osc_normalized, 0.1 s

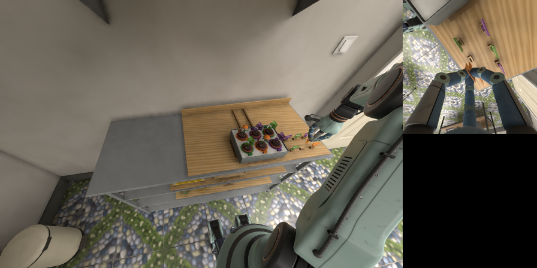R 348 -419 119, 1 0 -100, 49 -87 0, 0, tips 0 -7 146, 8 4 146, -6 3 147. Base. Camera 48 198 668, 60 -10 -79, -16 -99 0

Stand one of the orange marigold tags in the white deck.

[0.043, 0.097, 0.082, 0.000, 0.000, 0.000, 1.00, 0.000, 0.000, 0.000, 0.000, 0.000, 0.000, 0.000, 0.000, 0.000, 0.000, 0.000, 0.000]
